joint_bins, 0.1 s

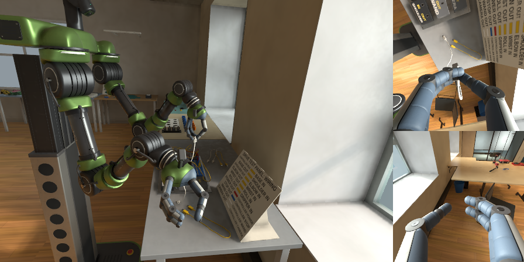R joints 37 8 127 -1 -63 100, 472 -634 426, 15 -93 -35, -98 -20 9, 24, tips 0 -21 145, 12 20 146, -12 20 147. L joints -34 36 106 -3 -100 -167, 552 -112 413, 0 -12 -99, 92 -38 4, 0, tips 0 8 142, 12 1 141, -12 -16 147. Torso joints 751. Base. Camera 433 -980 738, 13 94 -32, 99 -12 5

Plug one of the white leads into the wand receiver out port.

128 128 128 128 128 128 49 128 128 128 128 128 128 128 128 128 130 139 123 131 124 129 0 128 128 128 128 128 128 128 128 128 128 128 128 128
